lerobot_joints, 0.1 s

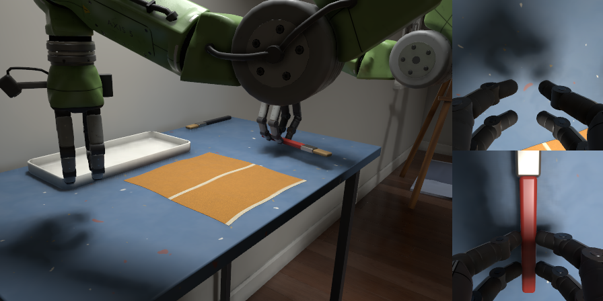R joints 17 -36 52 90 130 134 44, 353 -280 902, 0 0 -100, 35 94 0, 12, tips 18 -12 146, 18 15 146, -18 14 146, -18 -13 146. L joints 2 -16 56 70 123 143 -96, 470 214 947, -1 0 -100, 79 -61 -1, 21, tips 18 19 147, 18 -18 147, -18 -18 147, -18 18 147. Torso joints 808. Base. Camera 41 583 1148, 44 -84 -30, -88 -47 3
{"right_j1.pos": 16.7, "right_j2.pos": -36.5, "right_j3.pos": 52.0, "right_j4.pos": 90.1, "right_j5.pos": 130.2, "right_j6.pos": 133.9, "right_j7.pos": 43.9, "right_grip.pos": 9, "right_thumb_x.pos": 18.4, "right_thumb_y.pos": -12.4, "right_thumb_z.pos": 146.4, "right_index_x.pos": 18.4, "right_index_y.pos": 15.2, "right_index_z.pos": 146.0, "right_middle_x.pos": -18.4, "right_middle_y.pos": 14.5, "right_middle_z.pos": 145.9, "right_ring_x.pos": -18.4, "right_ring_y.pos": -13.1, "right_ring_z.pos": 146.1, "left_j1.pos": 2.3, "left_j2.pos": -15.7, "left_j3.pos": 56.1, "left_j4.pos": 69.9, "left_j5.pos": 123.4, "left_j6.pos": 143.3, "left_j7.pos": -96.3, "left_grip.pos": 16, "left_thumb_x.pos": 18.4, "left_thumb_y.pos": 18.5, "left_thumb_z.pos": 147.0, "left_index_x.pos": 18.4, "left_index_y.pos": -18.2, "left_index_z.pos": 146.8, "left_middle_x.pos": -18.4, "left_middle_y.pos": -18.2, "left_middle_z.pos": 146.8, "left_ring_x.pos": -18.4, "left_ring_y.pos": 18.2, "left_ring_z.pos": 146.8, "t1.pos": 807.7, "forward.pos": 0.0, "left.pos": 0.0, "turn_left.pos": 0.0}

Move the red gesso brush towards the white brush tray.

{"right_j1.pos": 16.7, "right_j2.pos": -37.1, "right_j3.pos": 53.9, "right_j4.pos": 90.0, "right_j5.pos": 128.6, "right_j6.pos": 136.3, "right_j7.pos": 42.2, "right_grip.pos": 0, "right_thumb_x.pos": 18.4, "right_thumb_y.pos": 1.3, "right_thumb_z.pos": 140.7, "right_index_x.pos": 18.4, "right_index_y.pos": -4.1, "right_index_z.pos": 138.4, "right_middle_x.pos": -18.4, "right_middle_y.pos": -4.7, "right_middle_z.pos": 137.5, "right_ring_x.pos": -18.4, "right_ring_y.pos": 5.7, "right_ring_z.pos": 137.6, "left_j1.pos": 2.3, "left_j2.pos": -15.6, "left_j3.pos": 56.1, "left_j4.pos": 69.9, "left_j5.pos": 123.5, "left_j6.pos": 143.2, "left_j7.pos": -96.2, "left_grip.pos": 17, "left_thumb_x.pos": 18.4, "left_thumb_y.pos": 18.6, "left_thumb_z.pos": 146.9, "left_index_x.pos": 18.4, "left_index_y.pos": -18.6, "left_index_z.pos": 147.1, "left_middle_x.pos": -18.4, "left_middle_y.pos": -18.6, "left_middle_z.pos": 147.1, "left_ring_x.pos": -18.4, "left_ring_y.pos": 18.6, "left_ring_z.pos": 147.1, "t1.pos": 807.7, "forward.pos": -0.1, "left.pos": 0.0, "turn_left.pos": 0.0}
